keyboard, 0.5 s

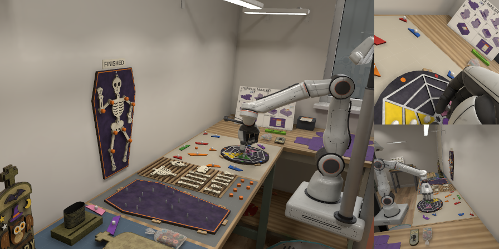R 333 608 1624, 0 100 0, 26 0 97, 7, tips 25 46 154, 25 88 156, 9 62 105, -14 58 94, -30 55 85. Base. Camera 641, 1 28 96, 100 -5 0

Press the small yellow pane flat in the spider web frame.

> a9 f19 w2 x4 thumb 0 2 0 index 0 -3 -1 little 0 1 -1
